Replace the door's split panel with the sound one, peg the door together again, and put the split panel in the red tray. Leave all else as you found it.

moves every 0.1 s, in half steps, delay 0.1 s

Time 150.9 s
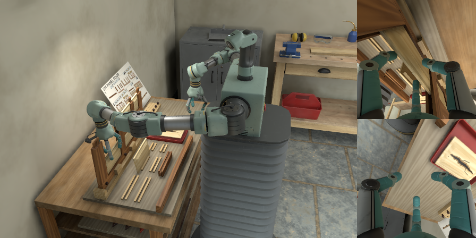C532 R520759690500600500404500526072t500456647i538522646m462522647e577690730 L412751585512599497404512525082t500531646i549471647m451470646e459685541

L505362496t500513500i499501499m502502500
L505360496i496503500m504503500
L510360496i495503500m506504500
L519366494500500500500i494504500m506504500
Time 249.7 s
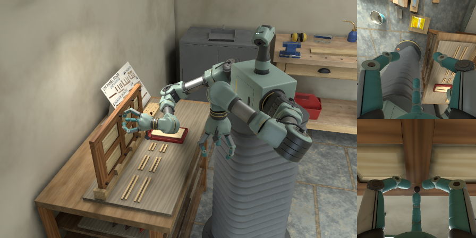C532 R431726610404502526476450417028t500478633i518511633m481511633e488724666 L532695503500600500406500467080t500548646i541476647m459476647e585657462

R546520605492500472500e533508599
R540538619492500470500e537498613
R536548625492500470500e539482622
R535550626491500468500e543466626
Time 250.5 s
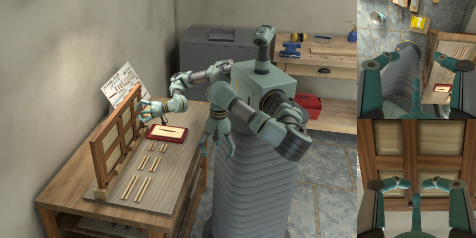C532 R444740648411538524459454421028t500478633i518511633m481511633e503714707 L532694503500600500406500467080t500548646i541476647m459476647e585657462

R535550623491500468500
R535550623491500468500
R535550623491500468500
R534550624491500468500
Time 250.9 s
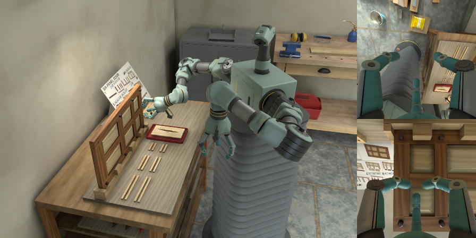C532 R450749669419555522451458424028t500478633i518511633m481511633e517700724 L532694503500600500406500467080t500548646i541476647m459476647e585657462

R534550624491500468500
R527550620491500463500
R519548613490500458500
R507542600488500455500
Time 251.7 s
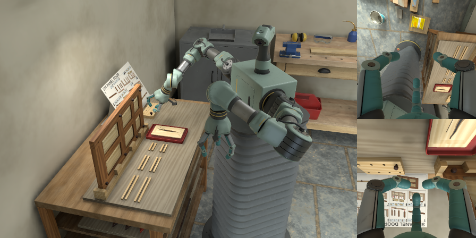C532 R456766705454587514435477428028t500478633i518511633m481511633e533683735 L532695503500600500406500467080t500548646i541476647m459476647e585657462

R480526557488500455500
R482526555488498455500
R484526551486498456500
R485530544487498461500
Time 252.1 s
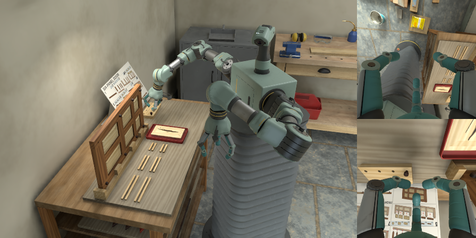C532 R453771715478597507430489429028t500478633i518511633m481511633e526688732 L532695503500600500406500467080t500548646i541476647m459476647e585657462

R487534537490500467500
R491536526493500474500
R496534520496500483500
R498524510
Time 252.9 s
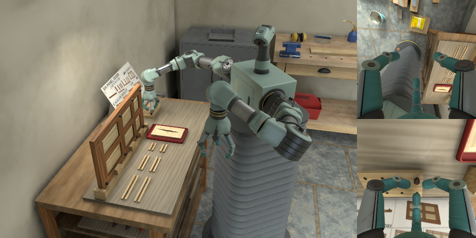C532 R451780722500600500429500429028t500478633i518511633m481511633e517697725 L532694503500600500406500467080t500548646i541476647m459476647e585657462

hold
hold
R503496497
R502494496
R502494496
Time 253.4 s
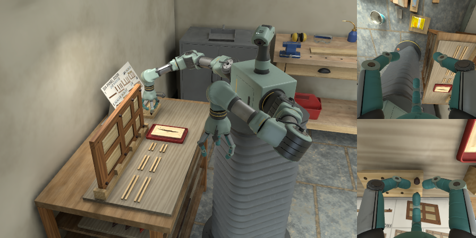C532 R451780722500600500429500429028t500478633i518511633m481511633e517697725 L532694503500600500406500467080t500548646i541476647m459476647e585657462

hold
R503496497
hold
hold
R503512500
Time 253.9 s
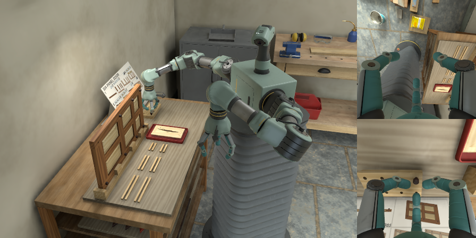C532 R451780722500600500429500429028t500478633i518511633m481511633e517697725 L532694503500600500406500467080t500548646i541476647m459476647e585657462

R503524500
R503534500e487514488
R504532502
R503520500
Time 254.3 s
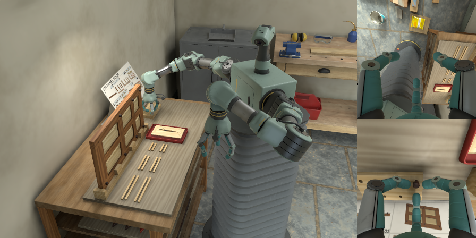C532 R451785722500600500429500429028t500478633i518511633m481511633e516699724 L532695503500600500406500467080t500548646i541476647m459476647e585657462

hold
hold
hold
Rt500505500i496498500m504498500
Rt500506500i496497500m505497500
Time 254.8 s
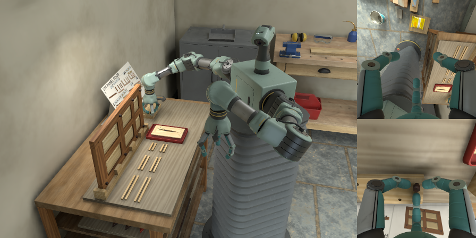C532 R451787722500600500429500429026t500479633i518511633m482511633e516699724 L532694503500600500406500467080t500548646i541476647m459476647e585657462

Ri496497500
Rt500504500i495497500m505497500
Rt500504500i495497500m505497500
Rt500504500i495497500m505497500
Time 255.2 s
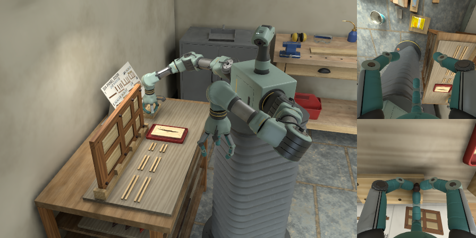C532 R451787722500600500429500429013t500485633i513507633m487507633e516699724 L532694503500600500406500467080t500548646i541476647m459476647e585657462

Rt500502500i499500500m502499500
Rt500501498i496498497m504498497
Rt500504496i493496494m507496494
Rt500506495i490494492m509494492
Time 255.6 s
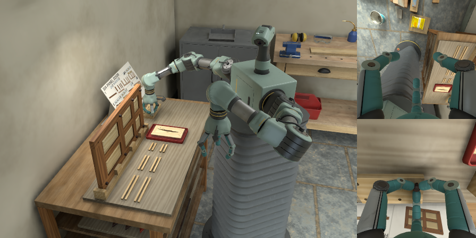C532 R451786722500600500429500429011t500486632i512506633m489506633e516699724 L532694503500600500406500467080t500548646i541476647m459476647e585657462

Rm509495493
R504486499i492496494
R504474499i492496495m508496495
R503464500
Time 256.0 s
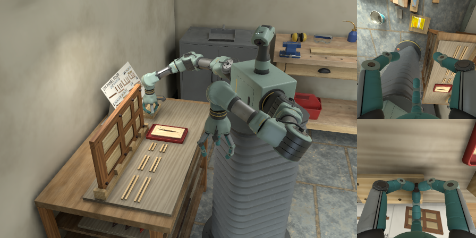C532 R451785722500600500429500429010t500487632i511506632m489506632e516698724 L531694503500600500406500467080t500548646i541476647m459476647e585657462

R503460497
R505452490502500506500
R508446482503500513500
R512444468505500524500
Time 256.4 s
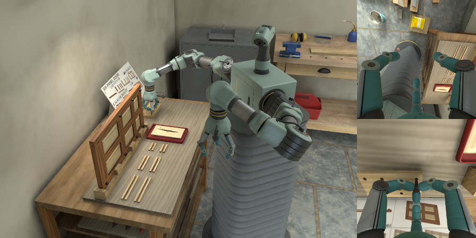C532 R451778721497600501429499429010t500487632i511506632m489506632e519694727 L531694503500600500406500467080t500548646i541476647m459476647e585657462

R519446457509500535500
R525454447510500542500
R526462441511500543500
R526466438511500546500
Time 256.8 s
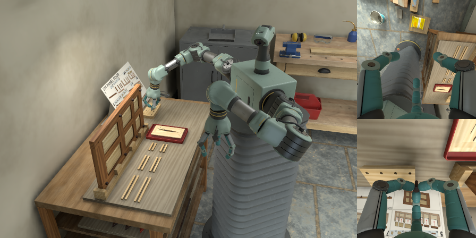C532 R453770713476597508430488429010t500487632i511506632m489506632e528686733 L532694503500600500406500467080t500548646i541476647m459476647e585657462

R524468437511500546500
R523468435511500546500
R521468429511500546500
R515464416509498547500
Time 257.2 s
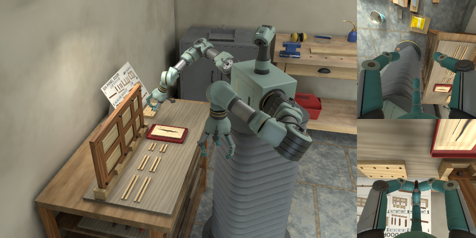C532 R456765703451586515435476428010t500487632i511506632m489506632e533683735 L532694503500600500406500467080t500548646i541476647m459476647e585657462

R506462403509498547500
R493458387507500542500
R483458377506500534500
R474458372506502529500
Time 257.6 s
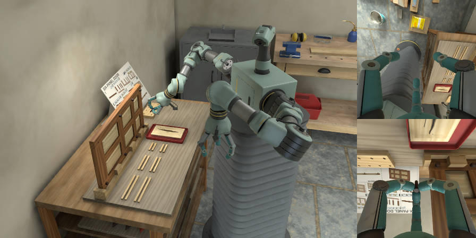C532 R455759685432571518443465426010t500487632i511506632m489506632e526691732 L532694503500600500406500467080t500548646i541476647m459476647e584657462

R471460369507500523500e405584424
R468462369506500522500
R468462369506500522500
R470462370506500522500
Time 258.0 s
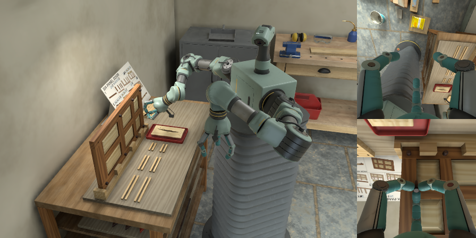C532 R449753663424561520448460425010t500487632i511506632m489506632e510705718 L531695503500600500406500467080t500548646i541476647m459476647e585657462

R470462370507500520500
R470462370507500520500
R468462369506500522500e433562365
R470462370506500522500e442552363
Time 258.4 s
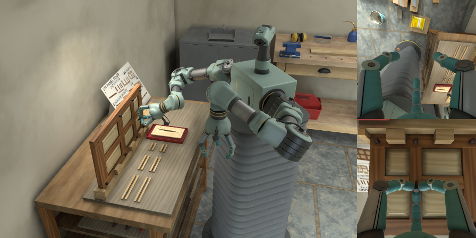C532 R443747641417551522453457423010t500487632i511506632m489506632e498717698 L532695503500600500406500467080t500548646i541476647m459476647e585657462

R470464370506500522500e451544360
R470462370506500522500e459534361
R470462370506500522500e465522361
R471462372506500522500e469506363
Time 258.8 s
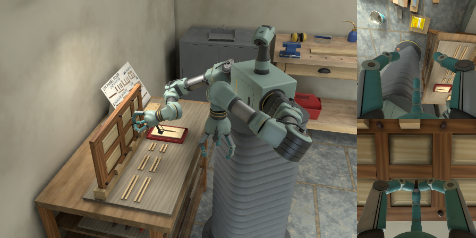C532 R436741619412540524458454422010t500487632i511506632m489506632e490724674 L532695503500600500406500467080t500548646i541476647m459476647e585657462

R471462372506500522500e471492366
R470464373504500520500e476480368
R470462373504500520500e478468368
R470462373504498520500e483458370
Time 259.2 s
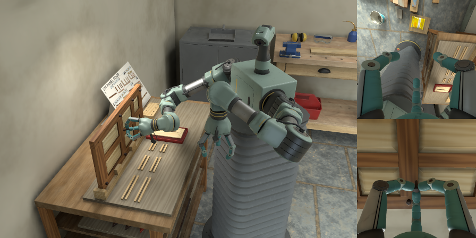C532 R430735597408528526463452420010t500487632i511506632m489506632e486722652 L532695503500600500406500467080t500548646i541476647m459476647e585657462

R470462373504498520500e490452369
R470462373504498520500e497444368
R468462374504498520500e505438366
R469464379506498519500e517440364
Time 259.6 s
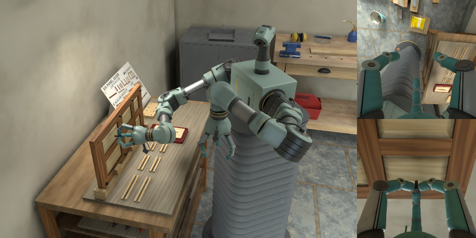C532 R424729575405516527469451419010t500487632i511506632m489506632e485714629 L532695503500600500406500467080t500548646i541476647m459476647e585657462

R470464386506498519500t500505497i493495494m508495494e528440367
R470460404504498517500
R471458427504498517500
R475462453502498514500
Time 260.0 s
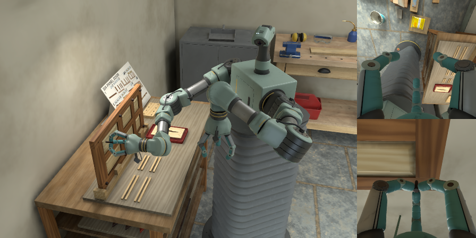C532 R418722557404505527474451417010t500487632i511506632m489506632e489705609 L532695503500600500406500467080t500548646i541476647m459476647e585657462

R481472472501498510500
R488482489
R496490498
R500494503
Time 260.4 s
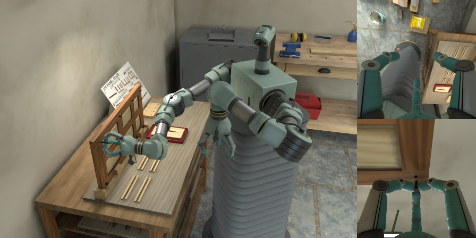C532 R415719553404500526477450417010t500487632i511506631m489506632e492703604 L532695503500600500406500467080t500548646i541476647m459476647e584657462

hold
hold
R503496503501500502500
hold
hold
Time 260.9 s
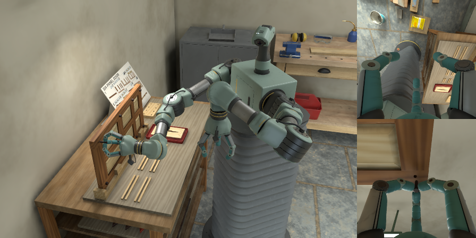C532 R415718552403500526478450416010t500487632i511506631m489506632e492702603 L532695503500600500406500467080t500548646i541476647m459476647e585657462

R504498505
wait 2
R501500507
R499504508500502500500
R495508510
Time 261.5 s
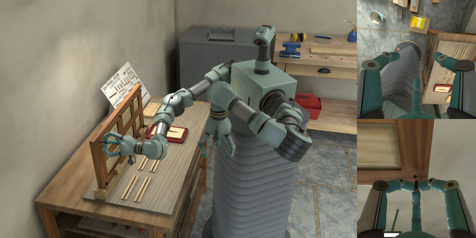C532 R415719553404499526477450416010t500487632i511506631m489506632e492703603 L532695503500600500406500467080t500548646i541476647m459476647e585657462

R497508508
R494506508
R492502509
R489500509
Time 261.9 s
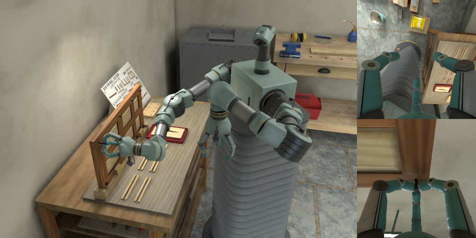C532 R414721553404499527477450416010t500487632i511506631m489506632e492703603 L532695503500600500406500467080t500548646i541476647m459476647e585657462

R489496509
R488496508
R488496508
R488496508498500501500
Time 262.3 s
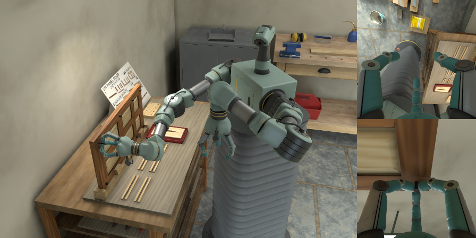C532 R411721554404499527477450416010t500487632i511506631m489506632e492703602 L532695503500600500406500467080t500548646i541476647m459476647e585657462

R489496509
R491496508
R491496508
R494498505
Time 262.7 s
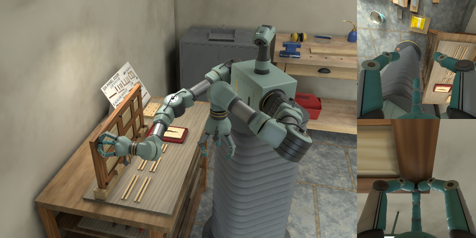C532 R409721555404499527477450417010t500487632i511506631m489506632e493702602 L532695503500600500406500467080t500548646i541476647m459476647e585657462

hold
hold
hold
R504496505i493496496
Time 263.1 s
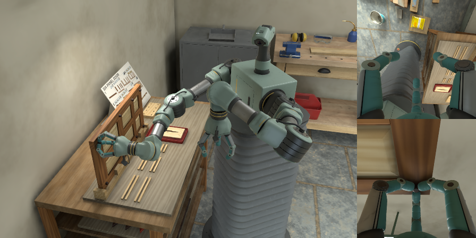C532 R408721555404499527477450417010t500487632i511506631m489506632e493702602 L532695503500600500406500467080t500548646i541476647m459476647e585657462

hold
hold
Rt500503499i496498498m504498498
Rt500499500i499500500m501500500
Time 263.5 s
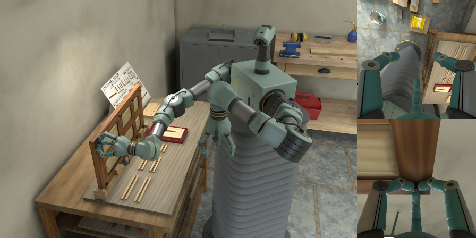C532 R408721555404499527477450417010t500487632i511506632m489506632e493702602 L532695503500600500406500467080t500548646i541476647m459476647e585657462

Rt500498500i501501500m499501500
Rt500497499i502501499m498501499
Rt500497499i503502499m497502499
Rt500494500i506504500m493504500
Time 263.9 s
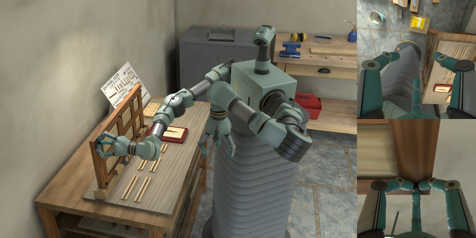C532 R408721555404499527477450417015t500483631i513507632m487507632e493702602 L532695503500600500406500467080t500548646i541476647m459476647e585657462

Rt500495501
Rm496503501
hold
hold
R504498505
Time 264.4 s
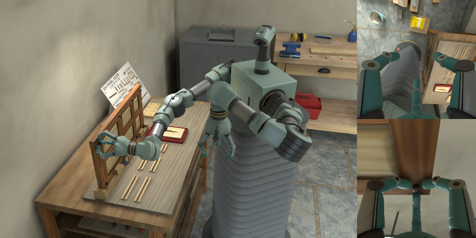C532 R408721555404499527477450417027t500478632i519510632m482511632e493702602 L532695503500600500406500467080t500548646i541476647m459476647e585657462

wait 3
R514498504
R530500498500500497500
R536510498
R528524499
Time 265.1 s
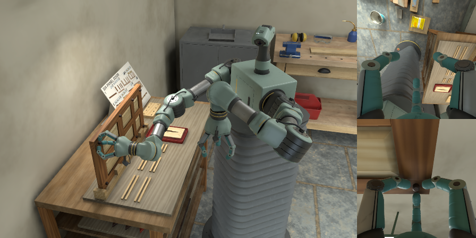C532 R411721554404500527477450416027t500478632i519510632m482511632e493703603 L532695503500600500406500467080t500548646i541476647m459476647e585657462

R513530502
R500524506
R491512508
R487502509
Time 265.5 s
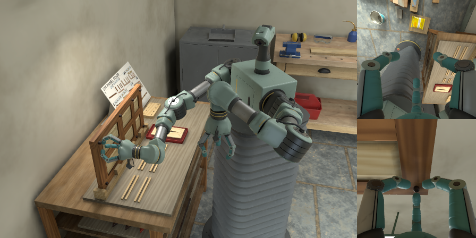C532 R412726554404500527476450416027t500478632i519510632m482511632e494706601 L532695503500600500406500467080t500548646i541476647m459476647e585657462

R488498508
hold
R508494503
R528494499m499500500e498494501
